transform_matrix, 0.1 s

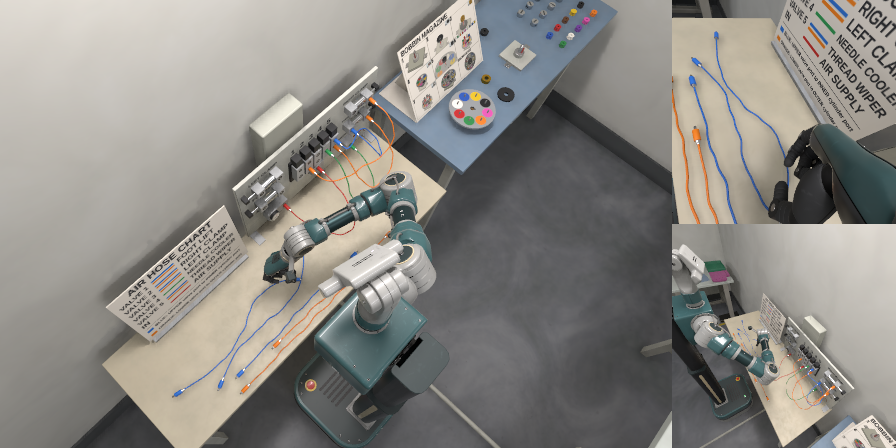R 358 -9 114, -37 2 -93, 73 62 -28, 9, tips 17 30 107, 18 65 108, 7 44 74, -10 40 66, -22 39 60. Base. Camera -30 269 1702, 23 -31 -92, -73 -68 4
matrix: -0.573 0.731 -0.371 0.358 0.781 0.624 0.023 -0.009 0.248 -0.276 -0.928 0.114; gripper: 0.009; thumb: 0.017 0.030 0.107; index: 0.018 0.065 0.108; middle: 0.007 0.044 0.074; ring: -0.010 0.040 0.066; little: -0.022 0.039 0.060
base: 0.000 0.000 0.000

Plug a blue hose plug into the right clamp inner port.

matrix: -0.663 0.732 -0.154 0.373 0.748 0.654 -0.110 -0.066 0.021 -0.189 -0.982 0.100; thumb: 0.018 0.029 0.106; index: 0.017 0.064 0.108; middle: 0.006 0.044 0.074; little: -0.021 0.039 0.060
